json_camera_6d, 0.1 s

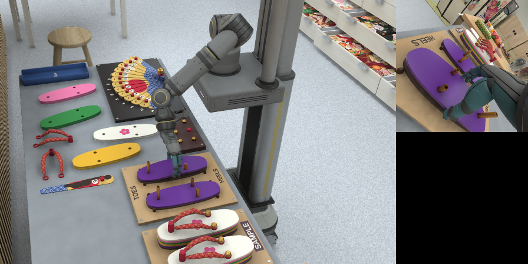R -80 106 1453, -9 82 57, 32 56 -76, 76, tips 12 -4 104, 18 84 105, 3 85 105. Base. Camera 984, 5 -80 -60
{"arm": {"position": [-0.080, 0.106, 1.453], "rotation": [0.943, -0.118, 0.311, 0.322, 0.564, -0.761], "gripper": 0.076, "thumb": [0.012, -0.004, 0.104], "index": [0.018, 0.084, 0.105], "middle": [0.003, 0.085, 0.105]}, "base": [0.000, 0.000, 0.000]}

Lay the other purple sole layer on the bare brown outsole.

{"arm": {"position": [-0.081, 0.116, 1.459], "rotation": [0.943, -0.117, 0.312, 0.322, 0.563, -0.761], "gripper": 0.073, "thumb": [0.012, -0.001, 0.104], "index": [0.017, 0.083, 0.106], "middle": [0.003, 0.085, 0.105]}, "base": [0.000, 0.000, 0.000]}
